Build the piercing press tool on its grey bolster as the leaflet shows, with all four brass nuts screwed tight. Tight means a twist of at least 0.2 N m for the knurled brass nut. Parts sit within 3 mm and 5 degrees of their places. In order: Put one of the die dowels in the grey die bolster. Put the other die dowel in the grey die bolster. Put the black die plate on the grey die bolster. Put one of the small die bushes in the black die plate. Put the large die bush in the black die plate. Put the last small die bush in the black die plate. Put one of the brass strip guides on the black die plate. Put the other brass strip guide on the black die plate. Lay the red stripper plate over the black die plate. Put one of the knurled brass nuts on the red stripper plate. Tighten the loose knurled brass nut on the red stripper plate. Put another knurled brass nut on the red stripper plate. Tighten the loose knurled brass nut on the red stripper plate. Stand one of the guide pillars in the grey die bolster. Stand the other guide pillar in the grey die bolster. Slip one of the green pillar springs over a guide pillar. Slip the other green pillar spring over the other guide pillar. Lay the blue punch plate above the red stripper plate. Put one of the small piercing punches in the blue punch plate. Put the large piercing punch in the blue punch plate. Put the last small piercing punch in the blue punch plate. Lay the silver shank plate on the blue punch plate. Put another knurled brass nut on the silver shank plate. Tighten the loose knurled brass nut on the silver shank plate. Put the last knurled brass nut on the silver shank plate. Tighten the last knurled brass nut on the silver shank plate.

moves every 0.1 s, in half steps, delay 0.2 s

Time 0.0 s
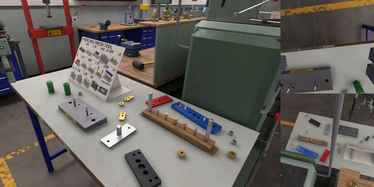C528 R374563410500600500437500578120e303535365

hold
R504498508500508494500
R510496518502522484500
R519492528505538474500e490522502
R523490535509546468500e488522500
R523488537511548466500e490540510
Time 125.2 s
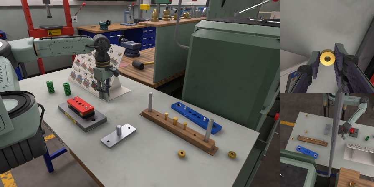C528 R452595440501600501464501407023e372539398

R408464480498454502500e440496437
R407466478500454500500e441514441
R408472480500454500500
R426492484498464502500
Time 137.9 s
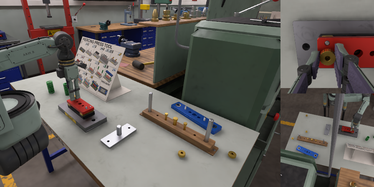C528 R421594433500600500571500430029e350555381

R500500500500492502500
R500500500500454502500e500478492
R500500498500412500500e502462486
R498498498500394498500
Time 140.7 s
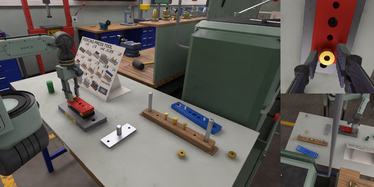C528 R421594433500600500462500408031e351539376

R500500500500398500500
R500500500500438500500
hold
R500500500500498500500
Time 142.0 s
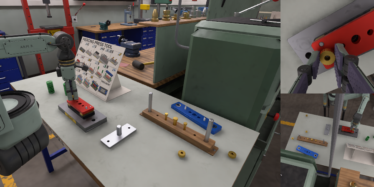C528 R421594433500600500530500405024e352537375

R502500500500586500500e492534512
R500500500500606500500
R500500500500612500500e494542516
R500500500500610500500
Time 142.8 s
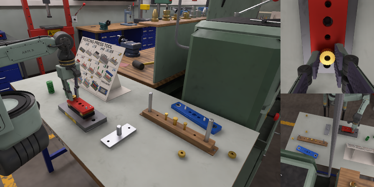C528 R421594433500600500418500443023e350549379

R500500500500608500500e502496500
R500500500500608500500e500506502
R500500500500610500500e502496500
R500500500500610500500e500504502
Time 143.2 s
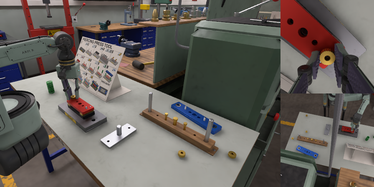C528 R421594433500600500402500521023e350550379

R500500500500610500500e500496498
R500500500500610500500e500500500
R500500500500610500500e500500500
R498500500500608500500e502496500
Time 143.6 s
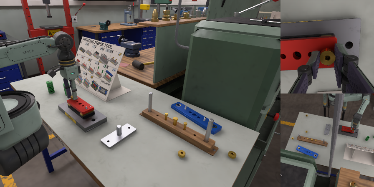C528 R421594433500600500450500587023e350549379

R500500500500610500500e500504502
R500500500500610500500e500500500
R500500500500608500500e500504502
R500500500500608500500e500494498
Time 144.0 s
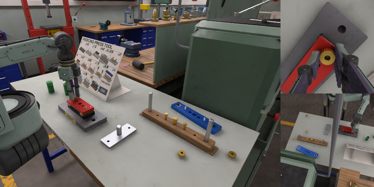C528 R421594433500600500530500595023e350549379

R500500502500610500500e500500500
R500500502500610500500e500498500
R500500502500608500500e498500498
R500500502500608500500e498504500
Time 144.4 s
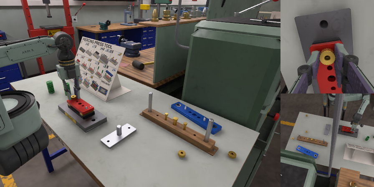C528 R421594433500600500591500542023e350549379

R500500502500608500500e500496498
R500500500500610500500e500504502
R500500500500600500500
R500500500500566500500e498524508
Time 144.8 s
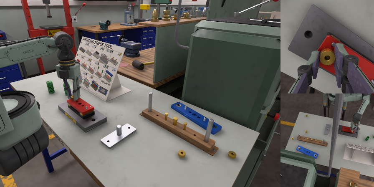C528 R421594433500600500593500463023e350550379

hold
hold
hold
R502500500500500500510
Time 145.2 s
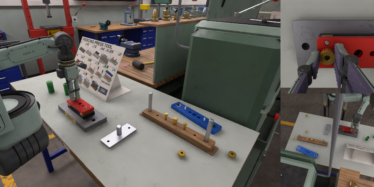C528 R421594433500600500572500430023e350553381

R502500500500500500507
hold
hold
R500500500500476500500
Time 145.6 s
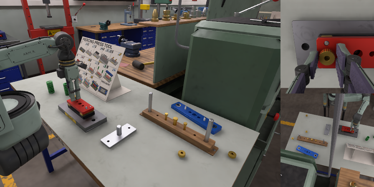C528 R421594433500600500572500430031e350553381

R500500500500432500500e498476488
R498500500500400500500e498464482
R498500500500392500500e502458482
R500500500500390500500
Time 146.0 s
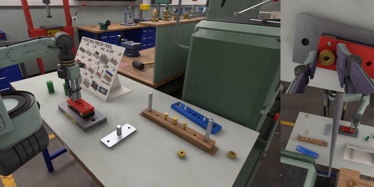C528 R421594433500600500594500467031e350548379

R500500500500394500500e506462486
R500498500502390500500
R500498500502390500500e500490494
R500500500500390498500
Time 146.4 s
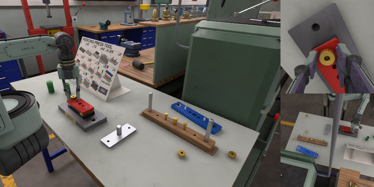C528 R421594433500600500588500547031e351540376

R500502500500390498500e500502500
R500500500500390500500
R500500500500390500500e500504502
R500500500500390500500
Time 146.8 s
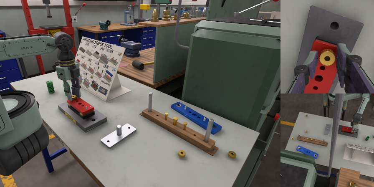C528 R421594433500600500525500597031e351539375

R500500500500390500500e500506504
R500498500500388500500
R500500500500392498500e498508502
R500500500500392500500
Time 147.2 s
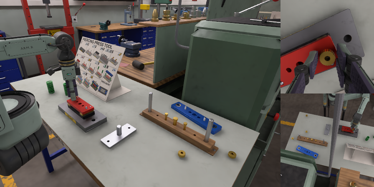C528 R421594433500600500445500583031e351539375

R500500500500390500500e500506504
R500500500500392500500
R500502500500390498500e500506502
R500500500500392500500
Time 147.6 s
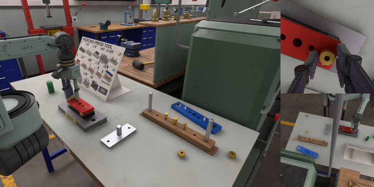C528 R421594433500600500401500516031e351539375

R500500500500392500500e500506504
R500498500500388500500
R500500500500392500500e498506502
R500500500500392500500
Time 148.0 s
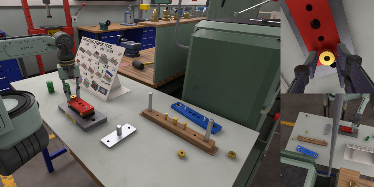C528 R421594433500600500422500437031e351539375

R500502502500390500500e500502500
R500500500500390500500
R500500500500390500500e502484492
R500498500500416500500e500492496
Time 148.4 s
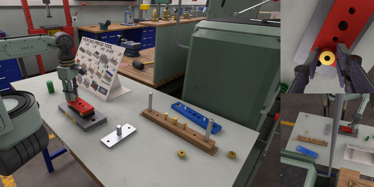C528 R421594433500600500493500400031e352539375

R500500500500460500500
hold
hold
hold
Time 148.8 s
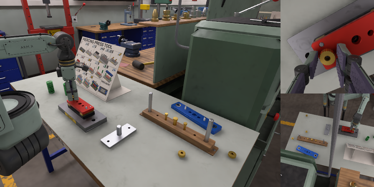C528 R421594433500600500531500405031e352537375

R500500500500500500469
hold
hold
hold
hold
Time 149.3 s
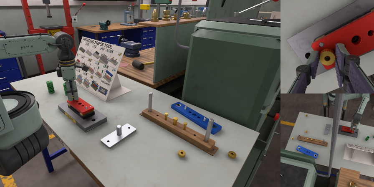C528 R421594433500600500531500405024e352537375

hold
R500500498500526500500
R500500498500570500500
R500500498500600500500e492540514
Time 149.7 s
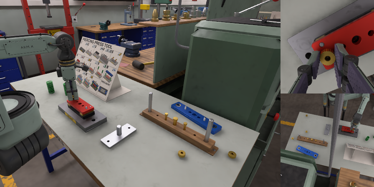C528 R421594433500600500524500403023e352538375

R500500498500610500500
R500500500500608500500e494540514
R500500500500610500500
R500500500500610500500e498512504
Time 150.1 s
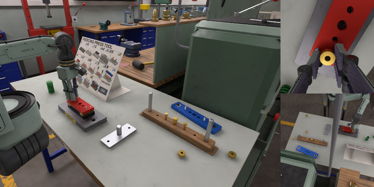C528 R421594433500600500449500414023e350547378

R500500500500608500500e500500500
R500500500500608500500e500500500
R498500500500610500500e500498498
R498500500500608500500e500506502
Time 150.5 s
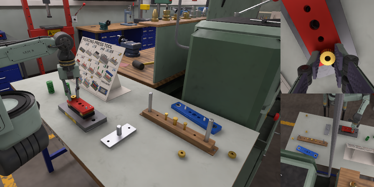C528 R421594433500600500402500481023e350550379

R498500500500610500500e500496498
R500500500500608500500e500500500
R500500500500610500500e502496500
R500500500500608500500e500500500
